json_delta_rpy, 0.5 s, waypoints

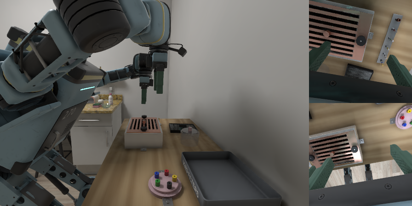R 480 -137 1049, 0 0 -100, 0 -100 0, 110. L 430 90 968, -3 -6 -100, 5 100 -6, 110. Base. Camera 424 -684 1093, 8 98 -18, 100 -8 2

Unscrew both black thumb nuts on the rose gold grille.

{"right": {"position": {"x": -0.7, "y": 0.3, "z": 1.0}, "rotation": {"roll": 0.0, "pitch": -0.1, "yaw": 0.0}}, "left": {"position": {"x": -0.8, "y": -1.9, "z": 1.6}, "rotation": {"roll": 3.6, "pitch": -1.7, "yaw": -4.6}}, "base": {"forward": -0.3, "left": 0.2, "turn_left": 0.0}}
